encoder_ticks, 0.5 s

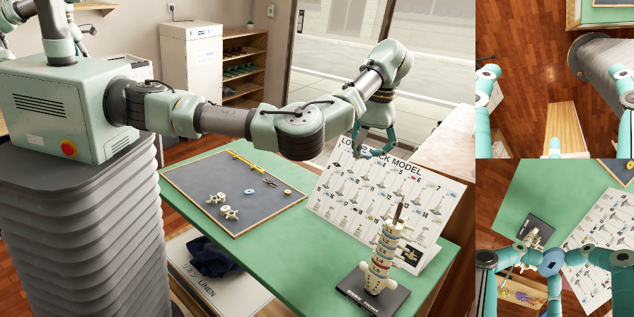R joints 85 100 -60 74 146 -149 58, 225 -724 376, 1 1 -100, 91 -41 0, 28, tips 0 -24 132, 19 10 132, -18 10 132. L joints 113 61 -75 122 -119 146 -79, 344 293 454, 0 0 -100, 0 -100 0, 142, tips 0 82 147, 71 -41 147, -71 -41 147. Torso joints 444. Base. Camera -592 -663 778, 82 28 -49, 34 -94 3
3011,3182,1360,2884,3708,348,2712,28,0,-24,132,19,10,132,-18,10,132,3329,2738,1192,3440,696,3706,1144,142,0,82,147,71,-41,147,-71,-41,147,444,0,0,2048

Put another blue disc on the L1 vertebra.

2871,3163,1542,2529,3480,427,2333,13,0,-18,130,13,5,127,-13,4,128,3330,2738,1189,3438,695,3705,1143,142,0,82,147,71,-41,147,-71,-41,147,444,0,0,2048
